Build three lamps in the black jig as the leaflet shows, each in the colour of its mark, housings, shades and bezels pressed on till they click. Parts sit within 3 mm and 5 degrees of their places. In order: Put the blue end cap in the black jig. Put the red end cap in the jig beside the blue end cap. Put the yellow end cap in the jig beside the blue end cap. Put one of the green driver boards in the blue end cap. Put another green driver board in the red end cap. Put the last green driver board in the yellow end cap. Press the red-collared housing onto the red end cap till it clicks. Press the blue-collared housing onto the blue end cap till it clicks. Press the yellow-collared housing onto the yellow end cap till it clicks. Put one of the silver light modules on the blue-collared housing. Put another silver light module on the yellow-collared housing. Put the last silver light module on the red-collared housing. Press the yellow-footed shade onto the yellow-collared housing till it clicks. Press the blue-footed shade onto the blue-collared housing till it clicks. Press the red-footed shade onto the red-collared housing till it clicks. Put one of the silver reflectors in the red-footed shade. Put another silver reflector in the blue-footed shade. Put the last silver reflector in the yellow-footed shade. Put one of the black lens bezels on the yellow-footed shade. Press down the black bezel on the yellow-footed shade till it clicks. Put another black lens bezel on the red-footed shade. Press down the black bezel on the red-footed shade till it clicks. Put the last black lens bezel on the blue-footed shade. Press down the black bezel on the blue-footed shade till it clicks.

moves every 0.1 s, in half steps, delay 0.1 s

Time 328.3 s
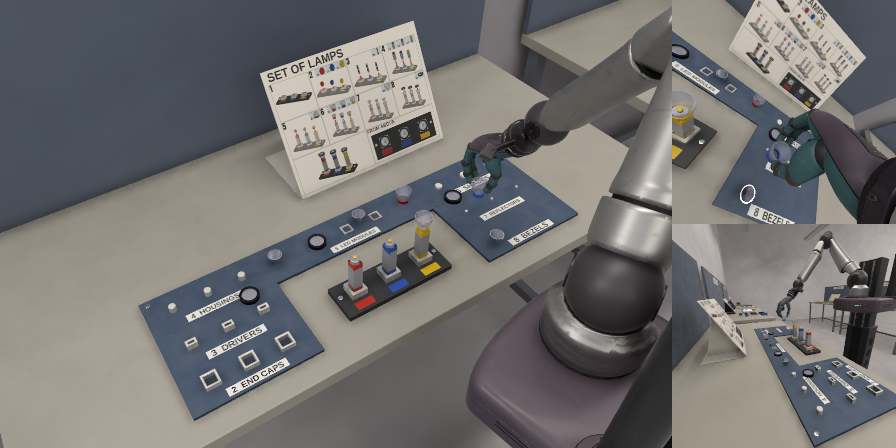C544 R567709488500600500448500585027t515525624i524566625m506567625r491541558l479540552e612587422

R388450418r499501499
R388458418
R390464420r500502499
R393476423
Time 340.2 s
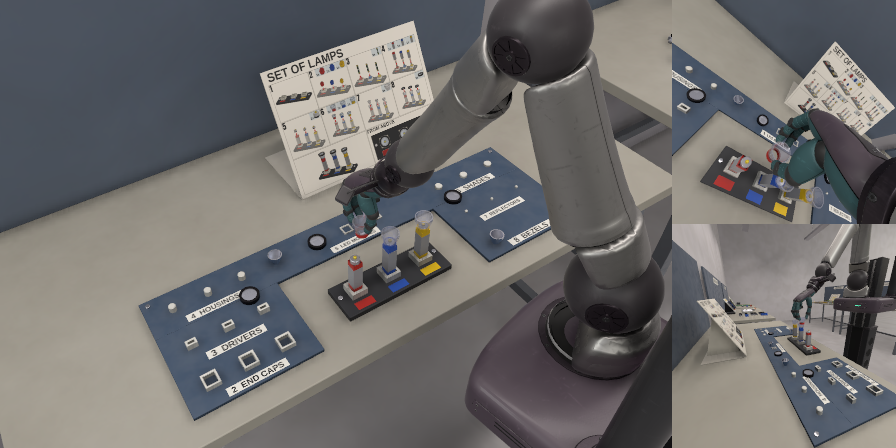C544 R506702452500600500447500585027t515525624i524565625m506567625r490543556l478542551e550576391

R488536463
hold
hold
hold
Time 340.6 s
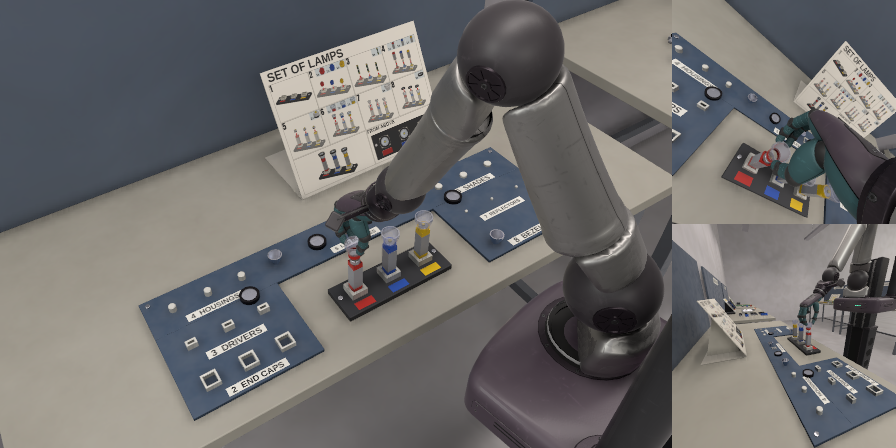C544 R503707446500600500447500585027t515525624i524565625m506567625r490543556l478542551e542579385

hold
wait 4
R506498501
hold
hold
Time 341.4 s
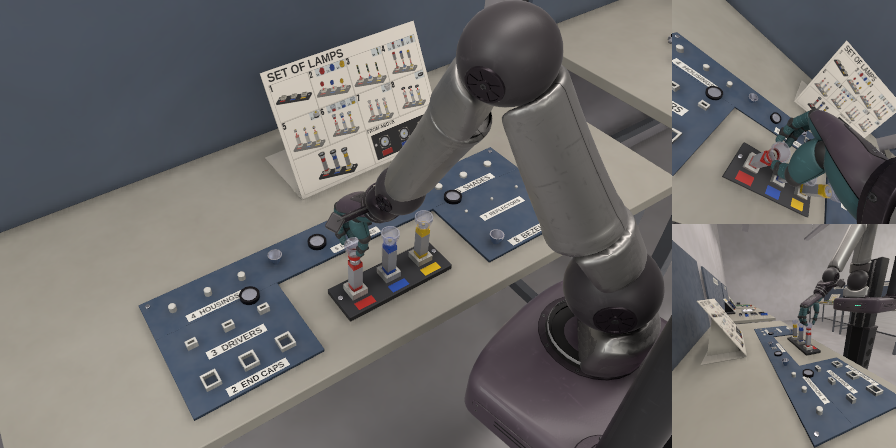C544 R503707445500600500447500585027t515525624i524565625m506567625r490543556l478542551e542579385

hold
hold
R504502499499500504500t504534487i497482494m500484494
R504506499499500506500t505537485i496480493m500482493
R506508499t505538484i496480492
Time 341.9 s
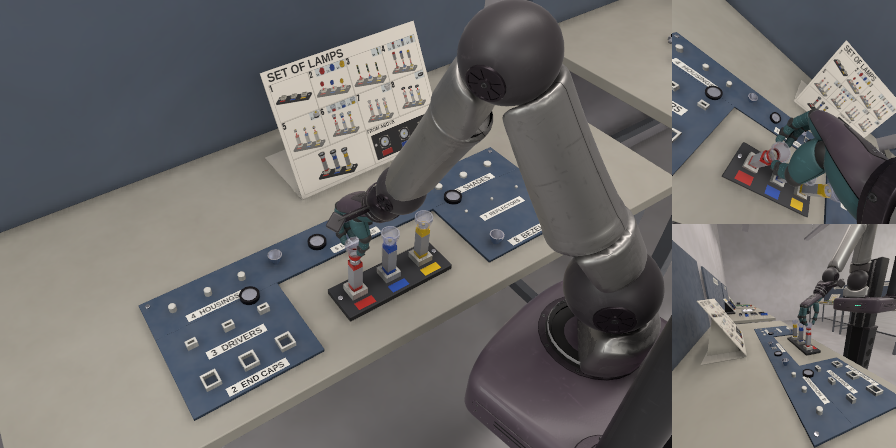C544 R504708445500600500447500585027t515525624i525565625m506567625r490543556l478542551e542579386

R504510499499500504500m499482492
R504512499
R502512498
R502512500
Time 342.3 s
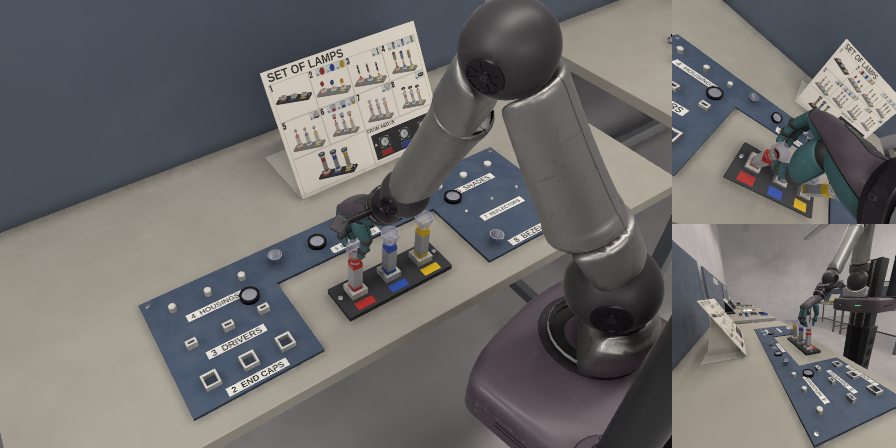C544 R504709445498600500447499585026t515525624i523566625m505567625r490543556l478542551e542580389

R502512500
R504512501
R504514499
R504518499
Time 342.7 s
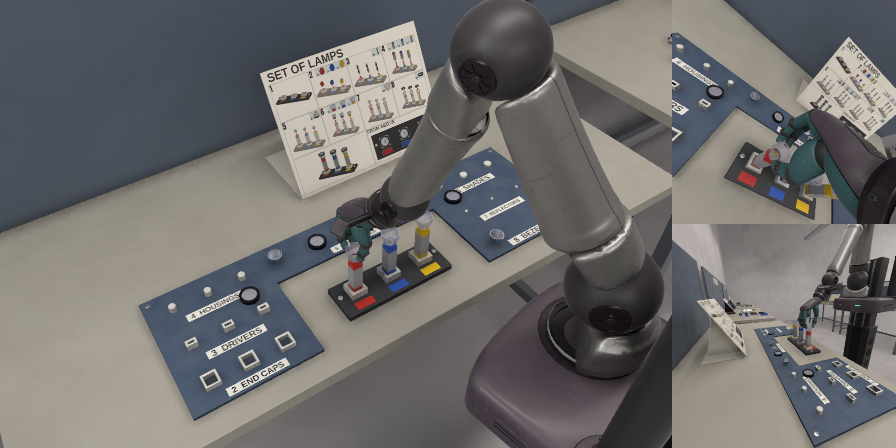C544 R504711445497600500447499585026t515525624i523566625m505567625r490543556l478542551e541581390

R504520499
hold
hold
R505506497
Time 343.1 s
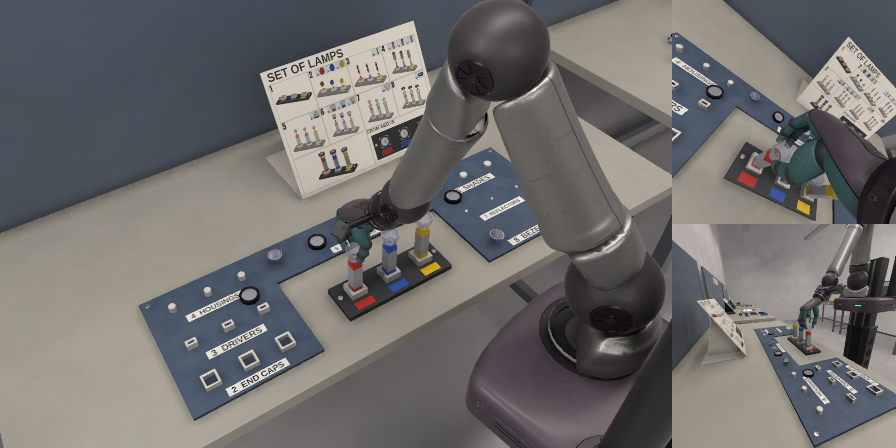C544 R504712446497600500447498585026t516525624i523566625m505566624r490543556l478542551e540581391

R505498497
R505496497
hold
hold
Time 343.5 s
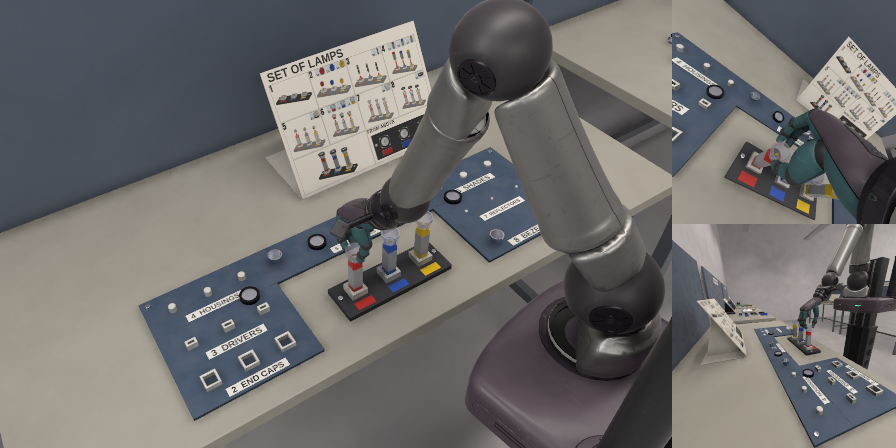C544 R504711445497600500447499585026t516525624i523566625m505566624r490543556l478542551e541581390

hold
Rt502530490i498485496m500486495
Rt501510498i499495499m500495499
Rt500499500i500501500m500501500
Rt500497500i500503500m500503500
Rt500496500i500505500m500505500
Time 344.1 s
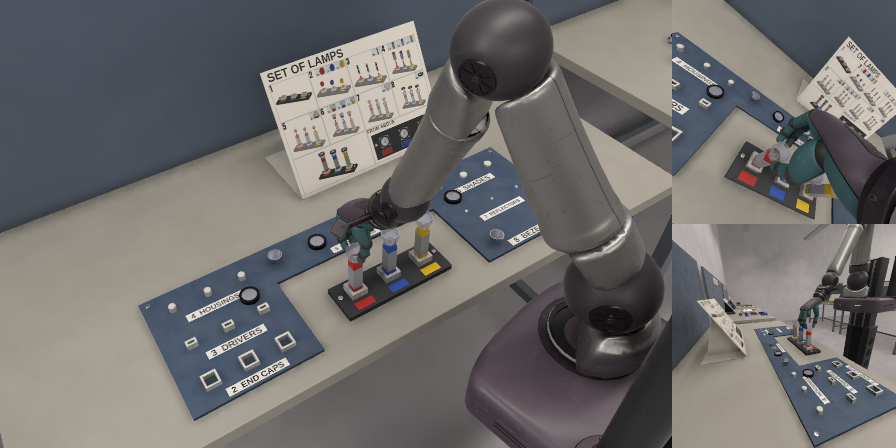C544 R504711445497600500447499585030t516523624i523567625m505568625r490543556l478542551e541581390

Rt500490500i500512500m501512500r500498504l501498502
Rt500492500i500509500r500499504l501498503
Rt500495500m501505500r500498507l501498506
Rt499500500i500501500l500499505
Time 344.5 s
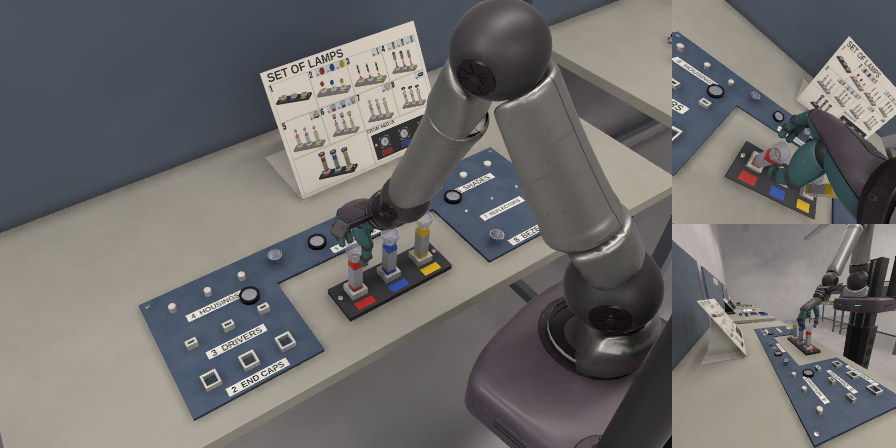C544 R504711445498600499447499585049t515515624i523578626m506579625r490541559l479540554e541581390

Rr500500504
R502498500t500501500r500500502l500500502
R502488500r500500502l500500502
R502476500
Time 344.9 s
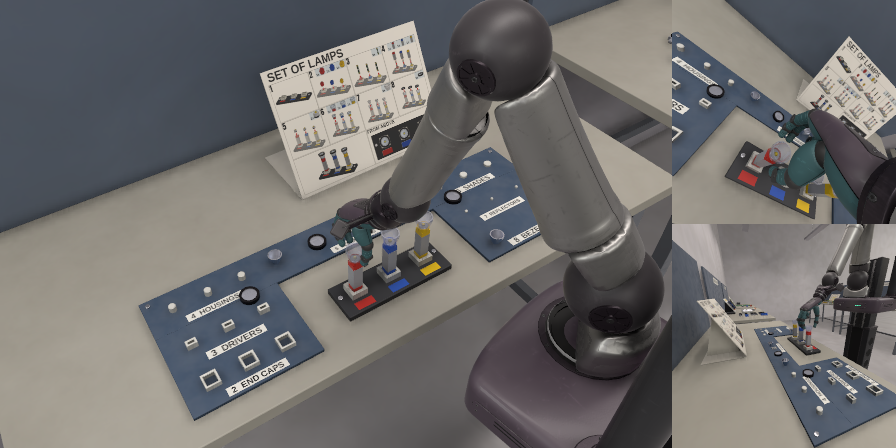C544 R504711445498600499447499585048t515515624i523578626m506578625r490541564l478539558e541581390

R502450500r500500502
R497434504
R464444520t500510499i500495499m500496499r500500499l501500499
R428470539t500503500i500497500m500497500r500499500l501500500
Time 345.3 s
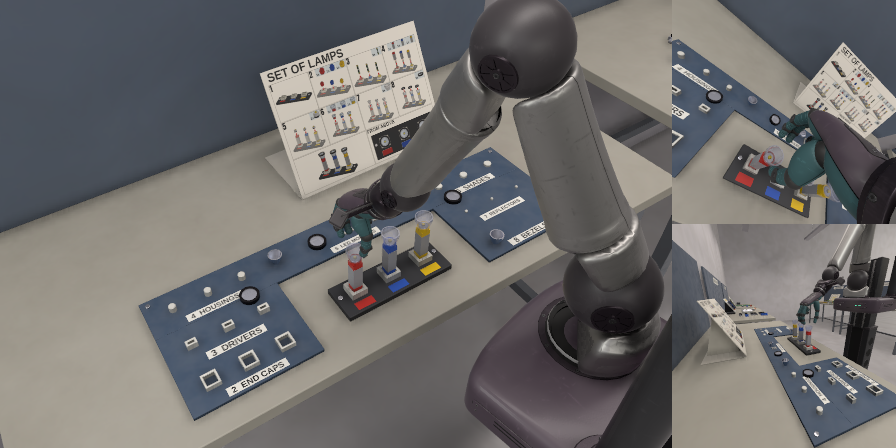C544 R503704446497600500447499585048t515515624i523578626m506578625r490541566l478539559e545578386

R399506554t501515498i500492499m500493499r500500499l501500499
R386532560500500498500t500499500i500501500m500501500r500500501l500500501
R386552560t500497500i500501500m500501500
R391564558t499493501m500502501
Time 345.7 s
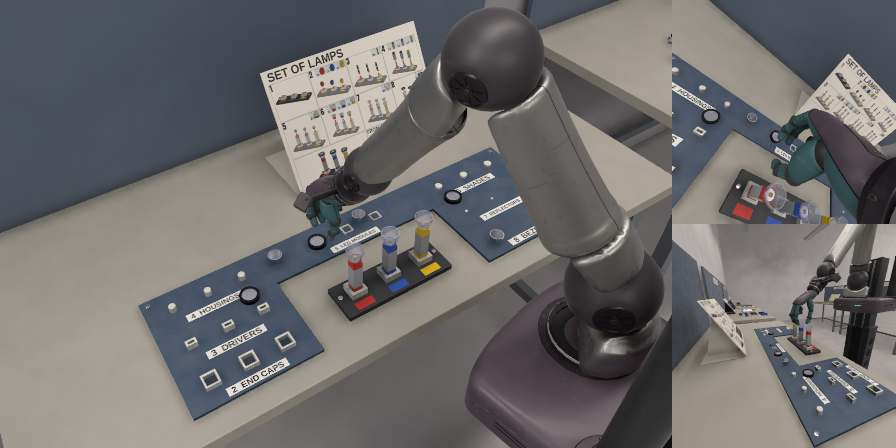C544 R488705454498600499447500585034t516524623i523573625m506574624r490540566l479539559e538582387

R397576555500502498500
R402586552
R413596544
R429602537502500500500
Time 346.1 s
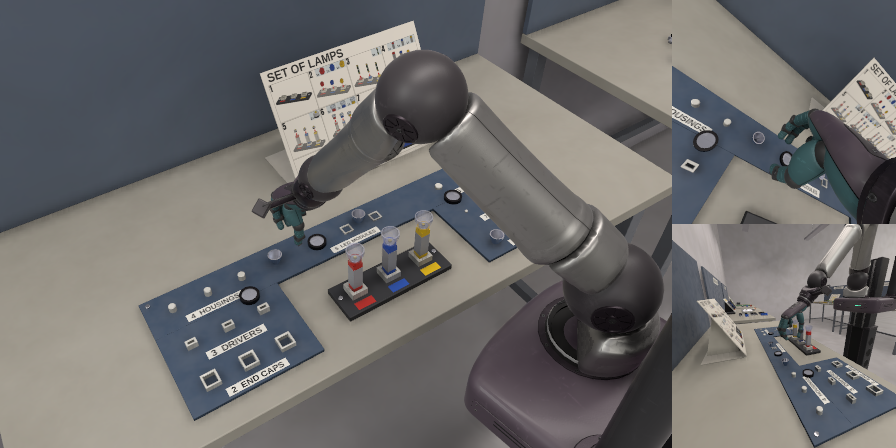C544 R471717462500600499448501585041t515519624i523575625m506575625r490540566l478539560e523596393

R453594526
R473578516
R488548508
R498524502
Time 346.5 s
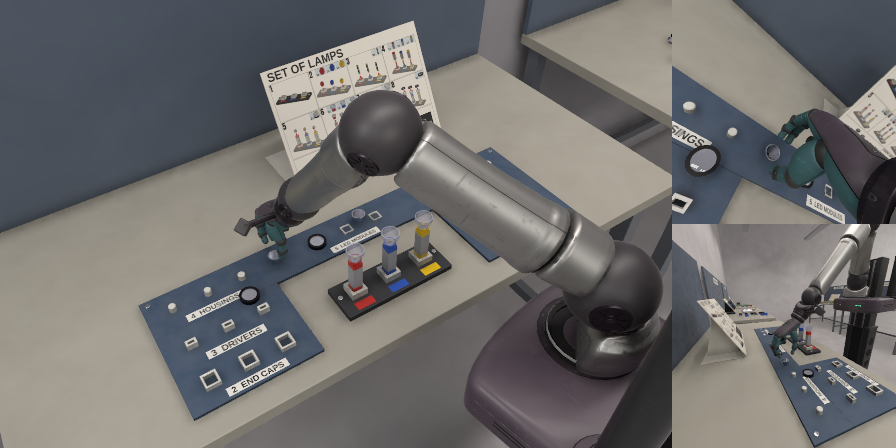C544 R463731467500600500448500585041t515519624i523575625m506575625r490540566l478539560e513611397

hold
R502502500
hold
hold
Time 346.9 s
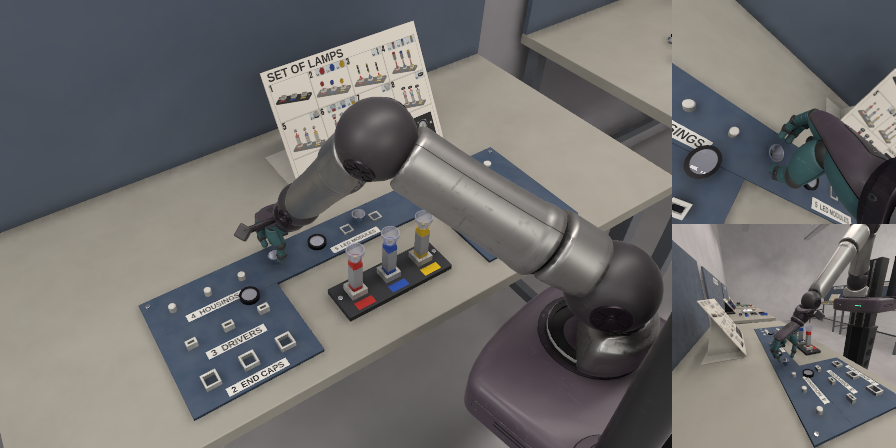C544 R462733467500600500448500585041t515519624i523575625m506575625r490540566l478539560e511613398

R502510500
R502520502t500506500i500495500m500495500
R502522502i500491500
R502516502i500496500m500495500
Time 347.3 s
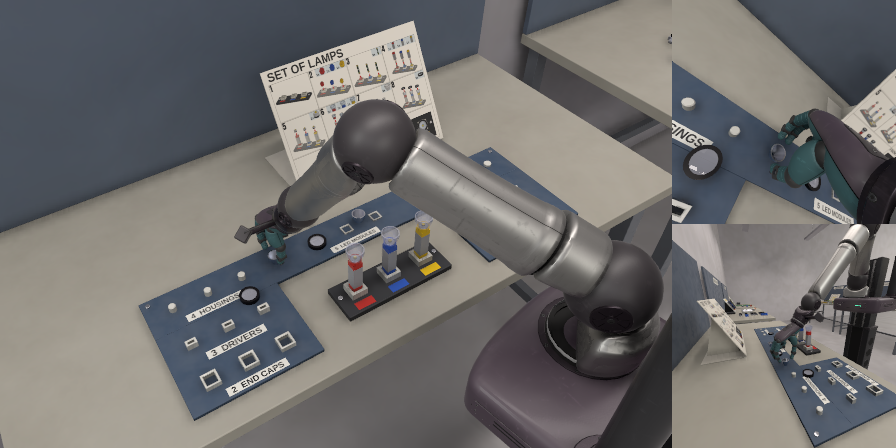C544 R462735467500600500448500585036t515521624i523572625m506572625r490540566l478539560e511615398

Rt500504500i500496500m500495500
Rt500504500i500497500m500495500
Rt500501500i500499500m500499500
Rt500504499i500499500m500498499r500500499l500500499
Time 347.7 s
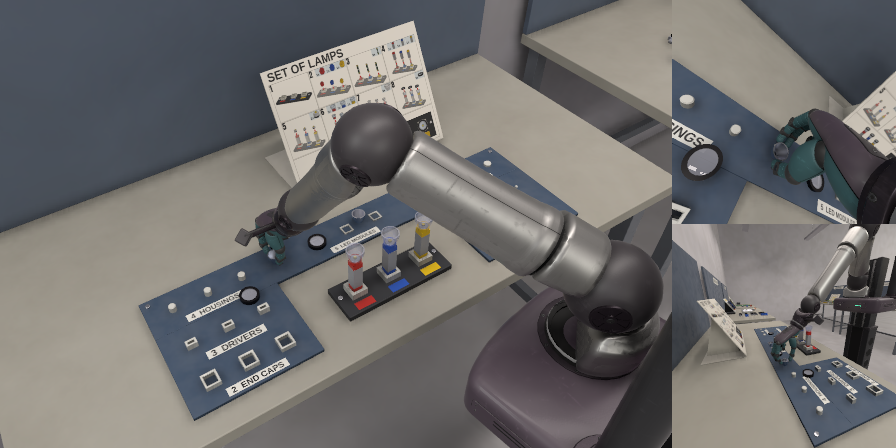C544 R462737467500600500448500585026t515526624i523567625m506567626r490540566l478539560e510616399

Rt500506499i500498500m500498499r500500497l501500497
Rm500496499
R502498498i500497499r500500497
Rt500505499i500496499m500495499r500500497l501500497
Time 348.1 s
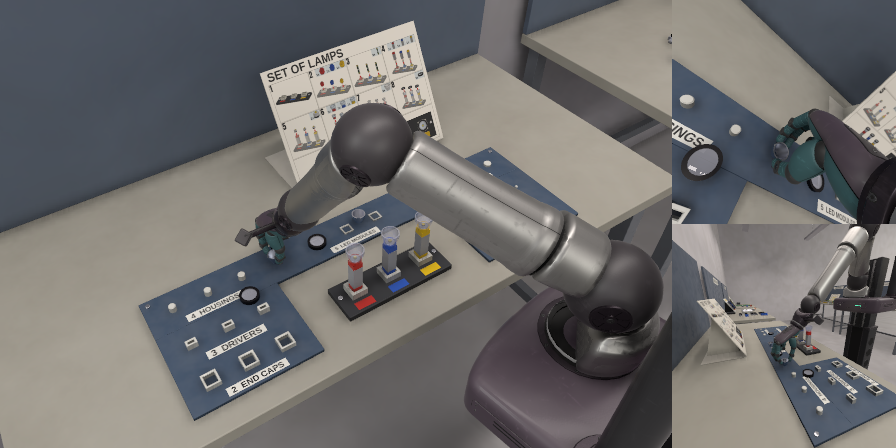C544 R462737467500600500448500585024t515527624i524566626m506567625r490540564l479539557e510616399

R502496498t501506499
R504480499m500496499r500500497
R509458497l500501498
R520428491
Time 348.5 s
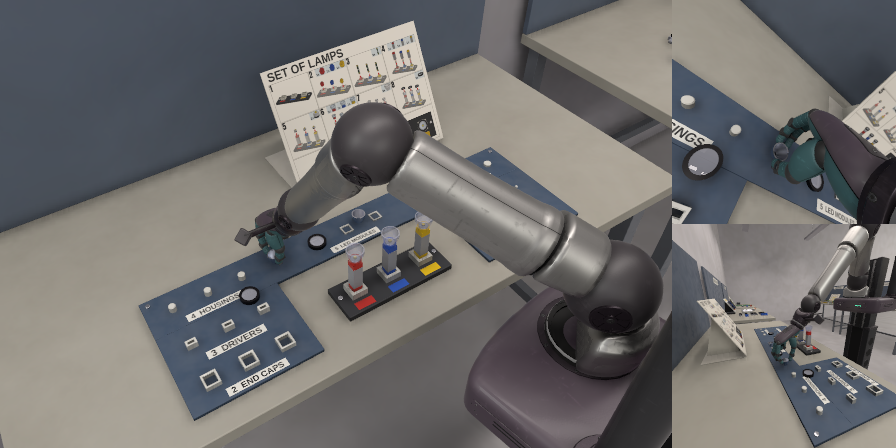C544 R462736467500600500448500585024t515527624i524565625m506566625r490540560l479539555e510616399

R536404482m500497499r500501498
R558390471
R575388462
R591396453500500502500
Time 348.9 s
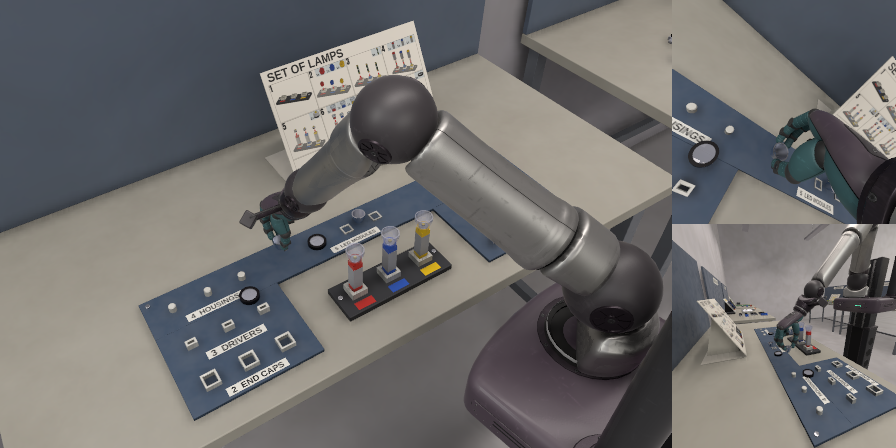C544 R466724465500600500448499585024t515527624i524565625m506566625r490541559l479540553e516605395

R602408446
R611420442
R618432441500500500500
R622448438
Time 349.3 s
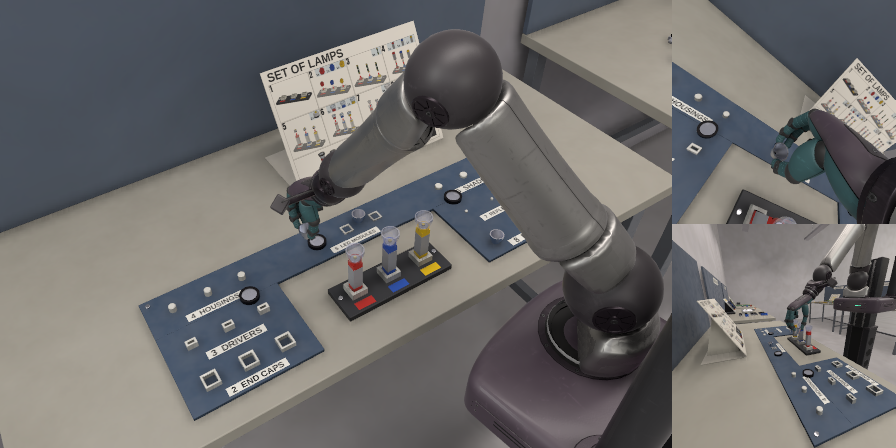C544 R483707456498600501448499585024t515527624i524565625m506566625r490541559l479540553e530588389

R620466439500500500500
R598492448
R573512462
R542518479
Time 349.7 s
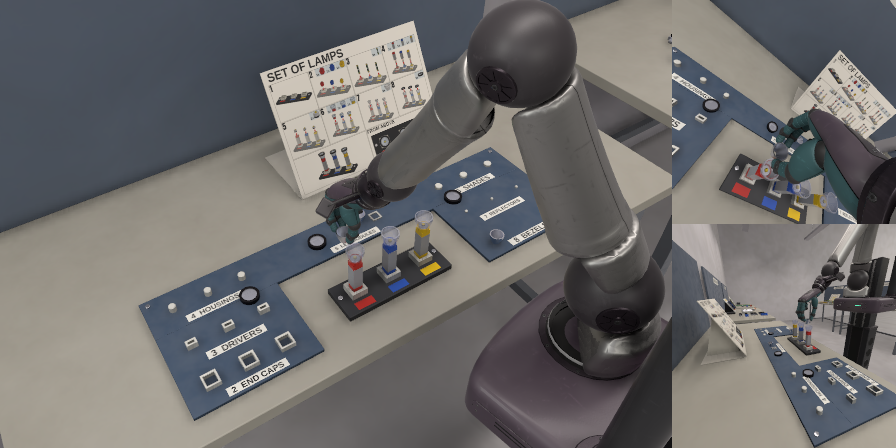C544 R501702447498600501448498585024t515527624i524565625m506566625r490541559l479540553e544578383

hold
hold
hold
hold
hold
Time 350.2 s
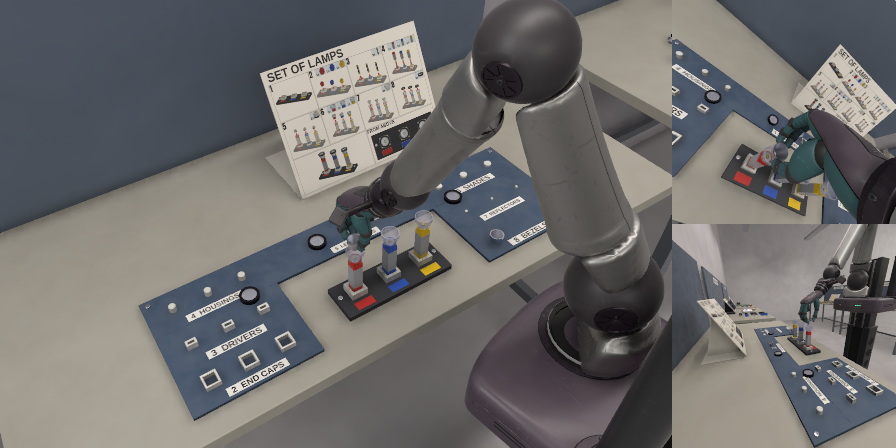C544 R504704445498600501448498585024t515527624i524565625m506566625r490541559l479540553e545577383

R502502500500500498500
R502504500499500496500
R502508500
R502510500
R504512501
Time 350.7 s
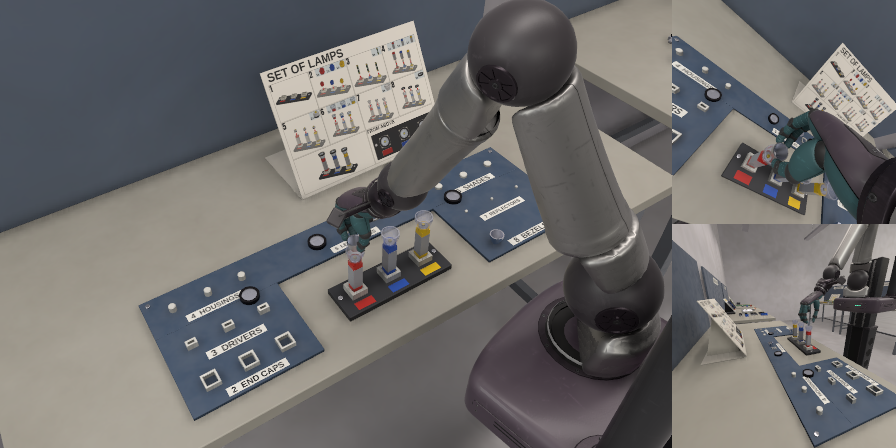C544 R504705445500600500448500585024t515527624i524565625m506566625r490541559l479540553e544578383

R504512501
R502512498
R502512498
hold
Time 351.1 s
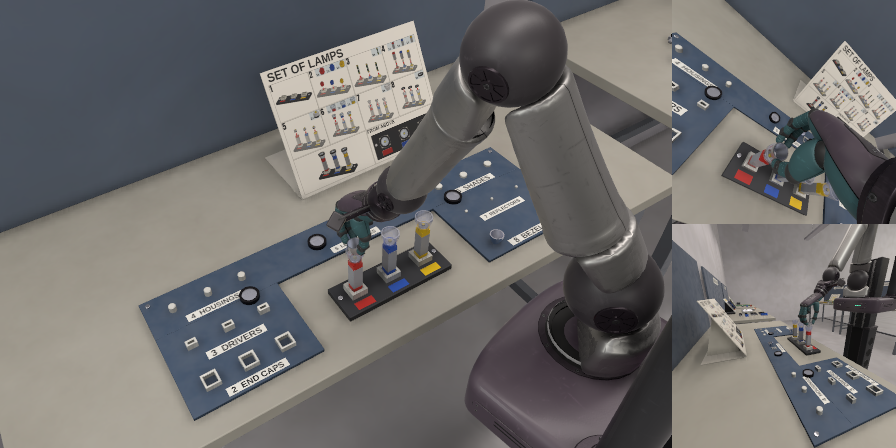C544 R504707445500600500448500585024t515527624i524565625m506566625r490541559l479540553e543579384

hold
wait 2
Rt500503500i499499500m500498500
Rt501500500i500499500m500499500
Rt500498500i500502500m500502500
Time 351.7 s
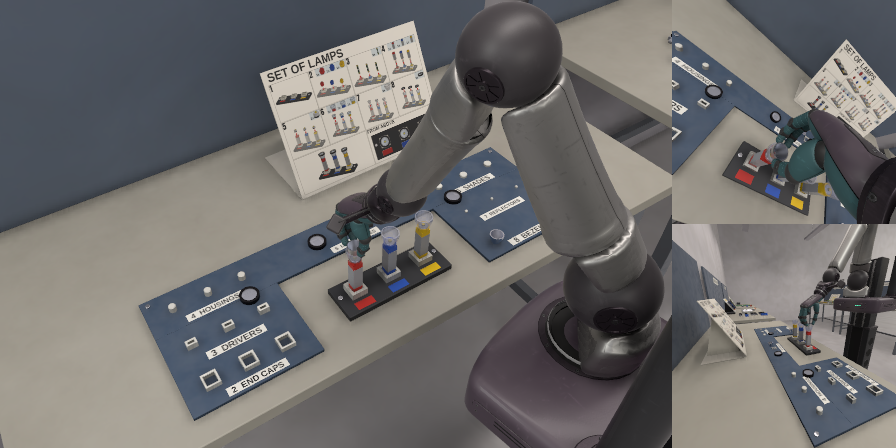C544 R504708445500600500448500585024t515527625i524565625m506566625r490541559l479540553e542580385

Rt500496500i500504500m500504500
Rt500492500i500509500m500509500r500500502l500500502
Rt500493500r500500503
Rt500496500r500500504
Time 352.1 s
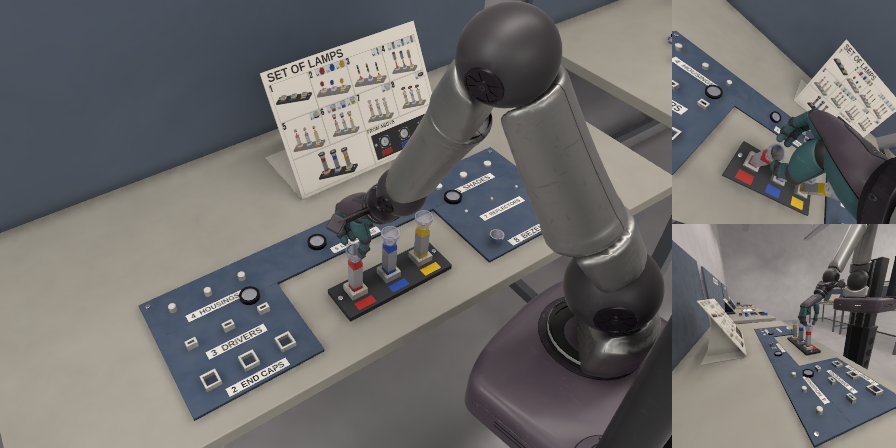C544 R504708445500600500448500585033t515523625i524570625m506570626r490541559l479540553e542580385

Rr500500504l500500502
hold
Rl500500502
Rr500500502l500500502
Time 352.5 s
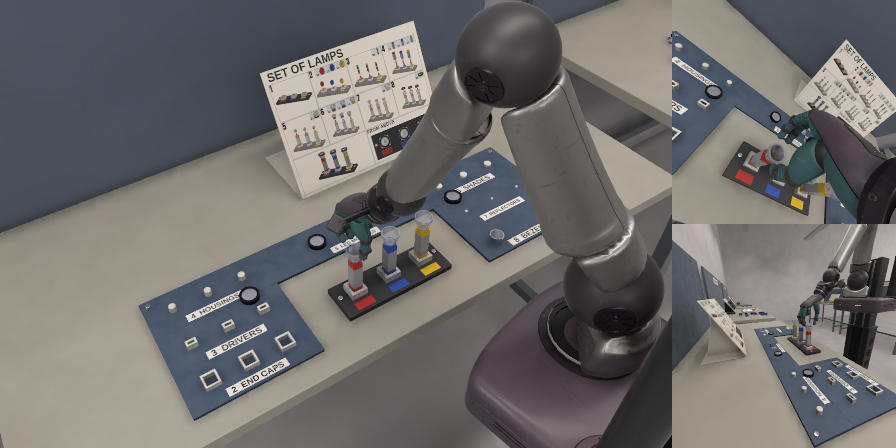C544 R504708445500600500448500585042t515518625i524575625m506575626r490541564l478540557e542580385

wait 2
R506490515l500500501
R506484536
R506484570
R509490601l501499501
